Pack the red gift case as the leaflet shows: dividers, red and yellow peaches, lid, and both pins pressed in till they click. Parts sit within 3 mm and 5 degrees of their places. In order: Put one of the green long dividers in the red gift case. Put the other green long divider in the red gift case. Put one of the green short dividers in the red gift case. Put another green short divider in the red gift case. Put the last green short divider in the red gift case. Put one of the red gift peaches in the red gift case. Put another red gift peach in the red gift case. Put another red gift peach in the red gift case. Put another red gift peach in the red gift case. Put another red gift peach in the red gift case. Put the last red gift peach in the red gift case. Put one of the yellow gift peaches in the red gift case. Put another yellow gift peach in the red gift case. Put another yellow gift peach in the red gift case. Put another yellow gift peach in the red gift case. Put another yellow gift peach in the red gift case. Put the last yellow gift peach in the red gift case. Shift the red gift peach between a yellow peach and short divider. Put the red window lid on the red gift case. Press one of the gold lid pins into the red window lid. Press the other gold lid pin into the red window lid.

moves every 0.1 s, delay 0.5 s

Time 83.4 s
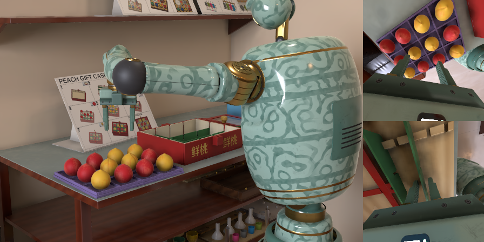C513 R583625746500600500570500429024e652552748 L448595624500600500600500501068e466543554

hold
hold
R500492499
R500483500
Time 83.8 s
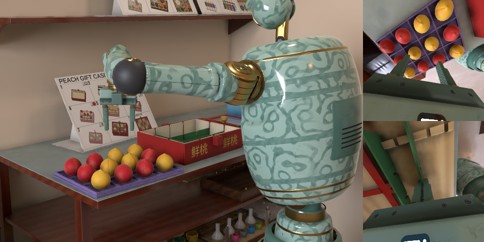C513 R583625746500600500570500429003e652552748 L448595624500600500600500501068e466543554

R500474500
R501468500
R501464500
R499464499500499499500
R495465497500493499500
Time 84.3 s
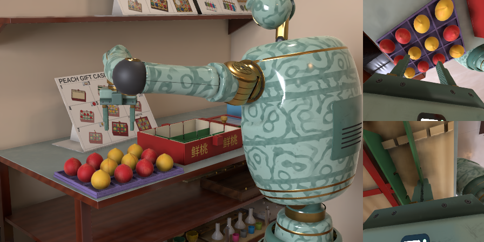C513 R583624746500600500570500429003e653552748 L448595624500600500600500501068e466543554

R489467493500485499500e488484505
R479478487500481500500
R471490482500481500500
R467498480499481500500
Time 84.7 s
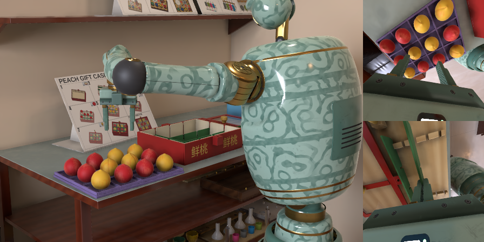C513 R583612746500600500570500429003e655549746 L448595624500600500600500501068e466543554

R466501480499481500500
R466502479499481501500
R466502479500481501500
R466502479500481501500
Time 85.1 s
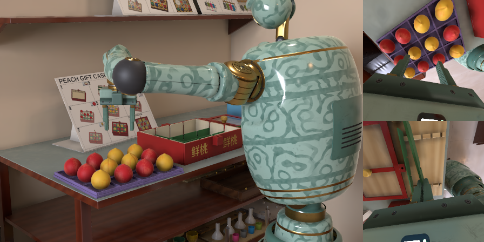C513 R578599743500600501582500442003e650544748 L448595624500600500600500501068e466542554

R466502479500481501500
R466502479500481501500
R466502479500481501500
R467502480499482500500
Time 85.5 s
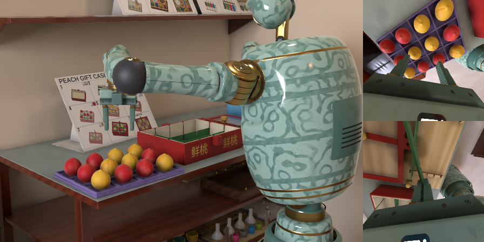C513 R564599735501600500594499467003e633541753 L448595624500600500600500501068e466542554

R467502480499482500500
R466502479500481501500
R466502479500480501500
R466502479500481501500
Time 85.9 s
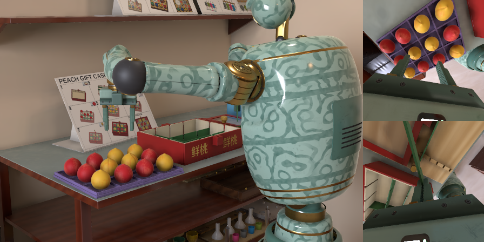C513 R550600726501600501600499494003e615539754 L448595624500600500600500501068e466542554

R467502480500482501500
R467502480500481501500
R466502479500481501500
R466502479500481501500
